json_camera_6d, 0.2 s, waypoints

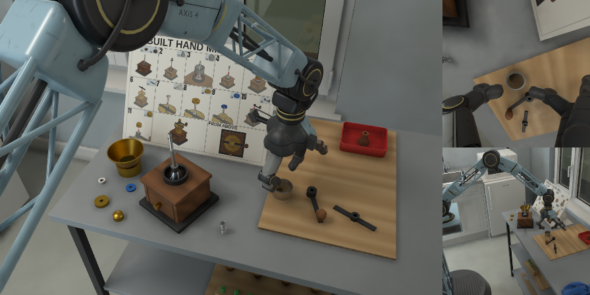R 149 67 979, 3 75 66, 65 -52 55, 47, tips 0 -36 157, 30 125 157, 0 34 160, -30 124 157. Base. Camera 769, -3 -75 -66
{"arm": {"position": [0.149, 0.067, 0.979], "rotation": [-0.756, -0.418, 0.504, 0.654, -0.516, 0.553], "gripper": 0.047, "thumb": [0.000, -0.036, 0.157], "index": [0.030, 0.125, 0.157], "middle": [0.000, 0.034, 0.160], "ring": [-0.030, 0.124, 0.157]}, "base": [0.000, 0.000, 0.000]}

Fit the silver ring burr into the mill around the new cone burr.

{"arm": {"position": [0.148, 0.071, 0.981], "rotation": [-0.756, -0.418, 0.504, 0.654, -0.516, 0.553], "gripper": 0.047, "thumb": [0.000, -0.036, 0.157], "index": [0.030, 0.125, 0.157], "middle": [0.000, 0.034, 0.160], "ring": [-0.030, 0.124, 0.157]}, "base": [0.000, 0.000, 0.000]}
